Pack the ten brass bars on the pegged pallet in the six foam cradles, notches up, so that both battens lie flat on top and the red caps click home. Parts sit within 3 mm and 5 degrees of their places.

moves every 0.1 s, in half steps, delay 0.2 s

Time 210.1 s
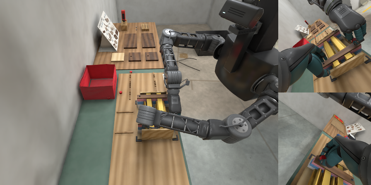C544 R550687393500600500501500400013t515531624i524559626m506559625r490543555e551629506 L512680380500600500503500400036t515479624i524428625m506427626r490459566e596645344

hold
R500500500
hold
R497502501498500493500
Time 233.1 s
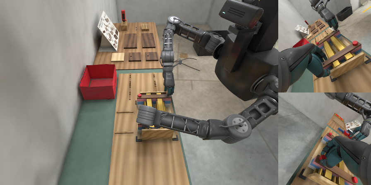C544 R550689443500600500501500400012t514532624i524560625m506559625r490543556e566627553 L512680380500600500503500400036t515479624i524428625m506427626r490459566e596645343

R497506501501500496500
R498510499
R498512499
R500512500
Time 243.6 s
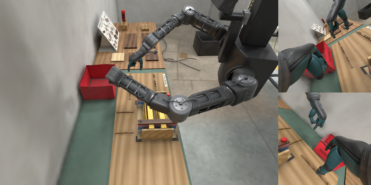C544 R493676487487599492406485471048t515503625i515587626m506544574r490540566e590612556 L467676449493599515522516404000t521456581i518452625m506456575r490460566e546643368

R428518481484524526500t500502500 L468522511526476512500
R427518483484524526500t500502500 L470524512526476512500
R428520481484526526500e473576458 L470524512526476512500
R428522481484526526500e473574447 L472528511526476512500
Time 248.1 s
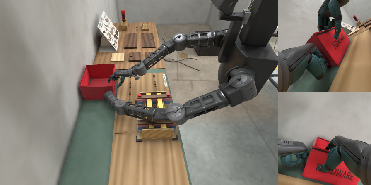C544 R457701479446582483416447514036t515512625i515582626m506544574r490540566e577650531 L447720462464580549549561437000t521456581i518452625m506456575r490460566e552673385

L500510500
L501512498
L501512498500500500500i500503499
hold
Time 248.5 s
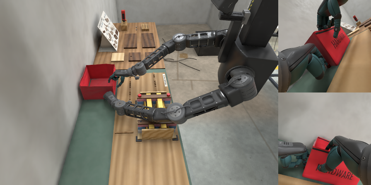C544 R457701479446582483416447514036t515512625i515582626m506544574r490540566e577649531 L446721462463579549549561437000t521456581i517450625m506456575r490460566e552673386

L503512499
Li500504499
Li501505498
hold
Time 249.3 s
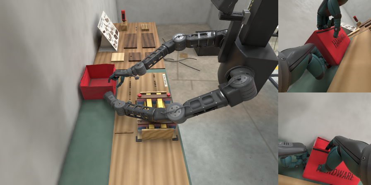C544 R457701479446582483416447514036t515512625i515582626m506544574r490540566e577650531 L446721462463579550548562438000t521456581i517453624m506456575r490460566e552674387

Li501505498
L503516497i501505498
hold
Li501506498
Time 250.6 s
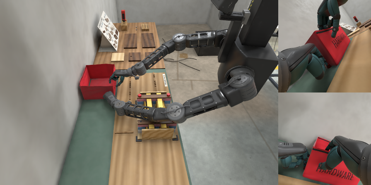C544 R457700479446582483416447514023t515520625i515572626m506543574r490540566e577649531 L446721462463578550548562438000t521456581i517451625m506456575r490460566e552674388

Rt500505500i500494500 Li501509497
Rt500505500i500494500
Rt500505500i501494500
Rt500505500i501494500 Li501507497
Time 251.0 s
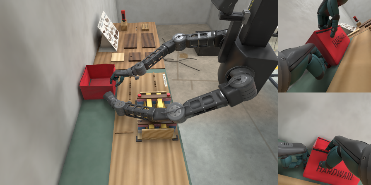C544 R457701479446582483416447514014t515525625i515565626m506543574r490540566e577650531 L446721462463579550548562438000t521456581i517451625m506456575r490460566e552674388

Rt500505500i501494500
Rt499505500i500494500
Rt499505500i500494500
Rt500506499i501493499 Li501505498
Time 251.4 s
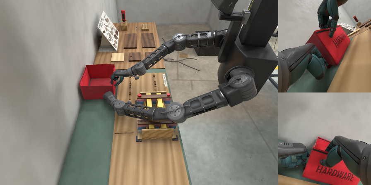C544 R456700479446582483416447514005t515531625i516558626m506543574r490540566e577649531 L446721462463579550548562438000t521456580i517453624m506456575r490460566e552674388

Rt500506500i501493499
Rt500505500i501494498
Rt500505500
Rt500507499
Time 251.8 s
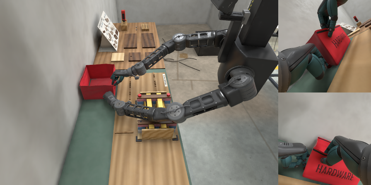C544 R456700479446582483416447514000t515537625i517552626m506543574r490540566e577649531 L446721462463579550548562438000t521456580i518454624m506456575r490460566e552674388

Rt501509497i501493497
Rt502520493i503483493m500500497r500500498
R504504500t503530487i505473486r500500497 Li500504498
R506504500t504533485i506471484m500500497
Rm500500497r500500497
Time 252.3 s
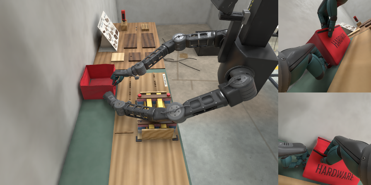C544 R456700479446582483416447514000t515536625i517548625m506544574r490540566e577649531 L446721462463578550548562438000t521456580i518454624m506456575r490460566e552674388

Rm500500497r500500497
Rt510529487i505478486m500500497
Rt511522490i503485489m500500497r500500497
Rt512520491i503487491m500500497
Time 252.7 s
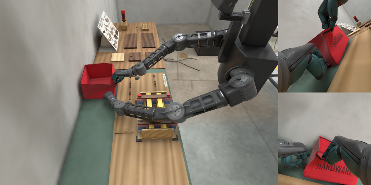C544 R457701479446582483416447514000t506548621i519536619m506544569r490540561e577650531 L446721462463579550548562438000t521456581i517454624m506456575r490460566e552674388

R504498500m500500497r500501497 Li500503499
R506494500m500500497
R506492502m500500497r500501498e500488506
R505492504m500501497r500501498e498488506
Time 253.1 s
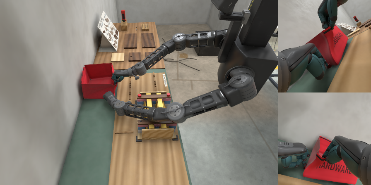C544 R457700479446582483416447514000t505550620i520533618m506544566r490541558e577650532 L446721462463579550548562438000t521456581i517453624m506456575r490460566e552674388

R505490504e501490509
R507490505r500501499e499492508
R507488505r500501499
R507490505
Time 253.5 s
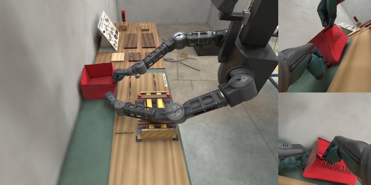C544 R458698480446582483416447514000t505550620i520533618m506545563r490542556e577647533 L446721462463579550548562438000t521456581i517452625m506456575r490460566e552674387

R505490504r500501500
R506490502
R506490502 Li500504498
R507490505
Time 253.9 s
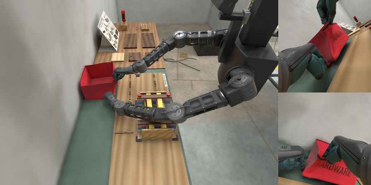C544 R458696481445582483416447514000t505550619i520533618m506545563r490543556e578646535 L446721462463579550548562438000t521456581i517452625m506456575r490460566e552674388

R505490504 Li500503498
R506490502
R506492502i502490493
R505492504 Li500502499
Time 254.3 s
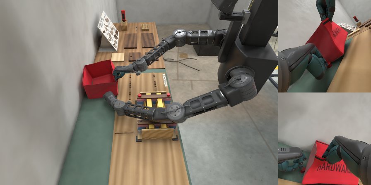C544 R459693481446582483416447514000t505550619i520533617m506545563r490543556e578644537 L446721462463579550548562438000t521456580i517453624m506456575r490460566e552674388

R505492504 Li500501499
R507492503
R507492503 Li500500499
R505492504 Li500499500
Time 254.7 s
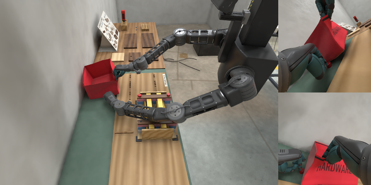C544 R459691482446582483416447514000t505550619i520532617m506545563r490543556e578643538 L446721462463579550548562438000t521456580i517453624m506456575r490460566e552674388

R503494503
Li499498500
Li499498500
Li499498500
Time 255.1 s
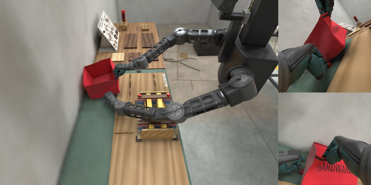C544 R460689483446582483416447514000t505550619i520532617m506545563r490543556e579642539 L446721462463579550548562438000t521456580i517452624m506456575r490460566e552674388

Li499497500
hold
Li499497500
R502500501 Li499497500
Li499497500
Li499497500
Li499496500
hold
R499502504 L504512501
R490508509 L502500501
R484516513e496506488 L499488502500500500500i499497500
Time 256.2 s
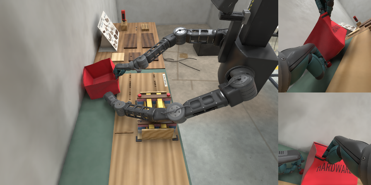C544 R460689483446582483416447514000t505550619i520532617m506545563r490543556e579642540 L446722462463579550548562438000t521456581i517450625m506456575r490460566e552674387

R484522515e498508489 L499482502
R487524512e496516488 L500478500i500499500
R493530506e501518492 L498476493i500501500
R499534502e501522492 L499474491i500499500e501494481
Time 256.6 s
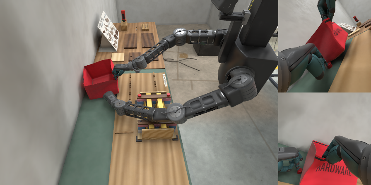C544 R458692485446582483416448514000t505551619i520532617m506545563r490543556e578643538 L446720462463579550549562438000t521456581i517451625m506456575r490460566e552673386

R500534500499502502500e503522493 L502472490i500499500
R500528500 L502472490
R501516498 L499470491i500502500
L498476493i500503499
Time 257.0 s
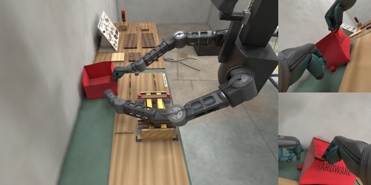C544 R457699486445582483416447515000t505551619i520532617m506545563r490543556e578647536 L446714460463579549549562438000t521456581i517451625m506456575r490460566e551671381

L500488496i500502500
L501498498i500499500
R500500500 Li500499501
hold
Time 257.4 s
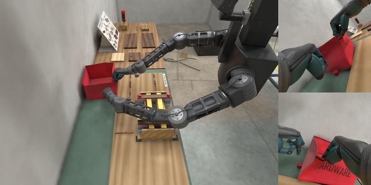C544 R457701486445582483417447515000t505551619i520532617m506545563r490543556e578649535 L446709459463579549548562438000t521456581i517454624m506456575r490460566e551669377

L499502502i500501500
L498512506i499500500
L496524509i500499500
L496530509i500499500
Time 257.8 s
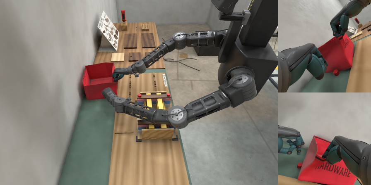C544 R457701486445582483417447515000t505551619i520532617m506545563r490543556e578649535 L446709459463579549548562438000t521456581i517452624m506456575r490460566e551669377

L496528511498500499500
L493528512497498501500i500498501
L494524515i500498501
L499518521
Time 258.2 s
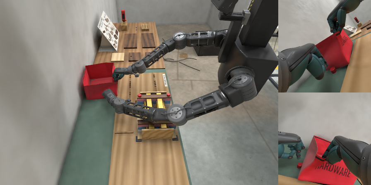C544 R457701486445582483417447515000t505551619i520532617m506545563r490543556e578649535 L445715461464579549549561438000t521456580i518454624m506456575r490460566e551672384

L500508523498500499500
L498502523
L497500520
L499500519
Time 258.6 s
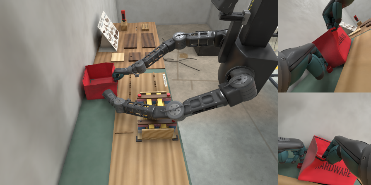C544 R457701486445582483417447515000t505551619i520532617m506545563r490543556e578649535 L445719465463579548549561437000t521456581i518452625m506456575r490460566e551673390

L500500517
hold
hold
hold
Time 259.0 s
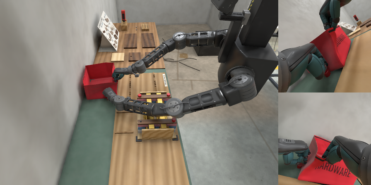C544 R457701486445582483417447515000t505551619i520532617m506545563r490543556e578649535 L444719469463580548549561437000t521456581i518452625m506456575r490460566e551672395

hold
Rt512516493 L499500502500498500500
Rt510508497i500500499m500500502r500499502 L500500504
R500492500t509489503i497520507m500499503r500499505 L500500504
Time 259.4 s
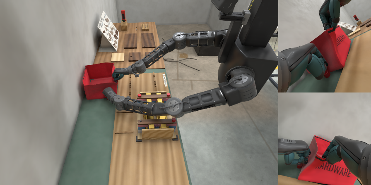C544 R457701486445582483417447515000t505551619i520532617m506545563r490543556e578649535 L444719470463580548549561437000t521456581i518452625m506456575r490460566e551672395

R500484500t508477505i495535509m500499509r500496507 L500500504
R500468500t509473506i495535509m500499506r500498508
R499452502t512472504i496533504m500500506
R501432503t506486501i498515500 L500494496
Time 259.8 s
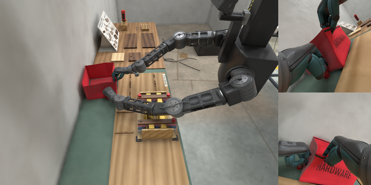C544 R457699486445582483417447515000t508538622i517553624m506544568r490540562e578648536 L444719471463580548549561438000t521456581i518452625m506456575r490460566e551672395

R506424502501500496500t502496500i500506500m500500502e500442517 L499486491
R521436506506500485500t499502500i500499500m500500502 L499472480
R536460513508502473500 L500456472498500499500
R545484517510504467500i500498500 L506442466490500492500
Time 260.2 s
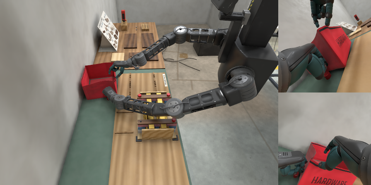C544 R457686486446582483416448515025t516520624i515574625m506544572r490540566e578639539 L444717470462580548549561438000t521456581i518452625m506456575r490460566e551672393

R549494516510504467500m500500501 L512436462482500485500
R549498516510504467500 L518434458476498478500
R551498519510504467500e509462510 L525436456473498475500e484384447
R552500520509504465500e508466507 L534438455471496474500e493392455
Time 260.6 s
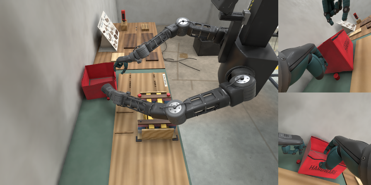C544 R468681490466594491406468514021t515522625i515572625m506544574r490540566e580627543 L446704461468586540553551432000t521456581i518452625m506456575r490460566e547661379

R552500520509504465500 L540442455471496474500e497404467
R548502516509504469500 L542442456469496474500e504412478
R540498513508502473500 L543442459472496472500e506426485
R524498509504502482500 L539448465475498476500
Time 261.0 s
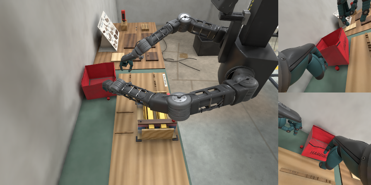C544 R481681494490600498402491516021t515522625i515572625m506544574r490540566e582620545 L454692451483597519562525426000t521456580i518452625m506456575r490460566e545638369

L531458473479500481500
R502502501501500498500 L518474486487500489500
L508490495494500493500
hold
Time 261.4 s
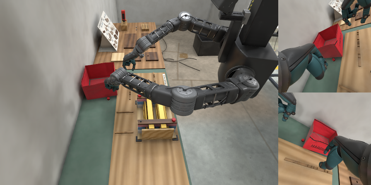C544 R485681496501600500401501517021t515522624i515572625m506544574r490540566e582618545 L462681443497600502566503425000t521456580i518452625m506456575r490460566e547625366

hold
L499500502
hold
hold
R497500501
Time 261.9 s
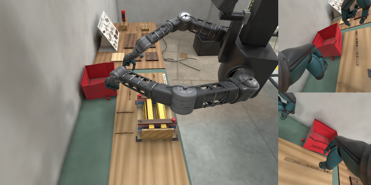C544 R486681496501600500401501516021t515522624i515572625m506544574r490540566e582618545 L463681443499600500566501424000t521456580i518452625m506456575r490460566e547624366

hold
R498500499
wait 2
Lt500500501i499498501
Lt500499510i499486503m500500507
Lt497512533i500471505m499491529
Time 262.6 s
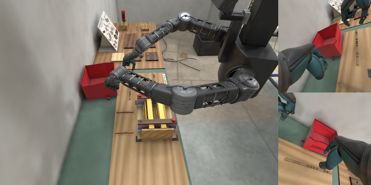C544 R485681496501600500401501516021t515522624i515572625m506544574r490540566e582618545 L463681443499600500566501424000t521456580i518452625m506456575r490460566e547624366

Lt495539542i504451501m499464546
Lt495551532i505458499m500440541
Lt497543513i505473497m501446522
Lt499524500i504483496m502472504
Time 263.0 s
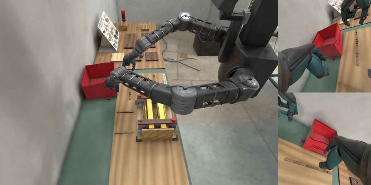C544 R485681496501600500401501516021t515522624i515572625m506544574r490540566e582618545 L463681443499600500566501424033t518476619i519418629m505438614r490460566e547624366

Lt499510497m501490499
hold
Lt500503499m500497500 B500500499
B500500490
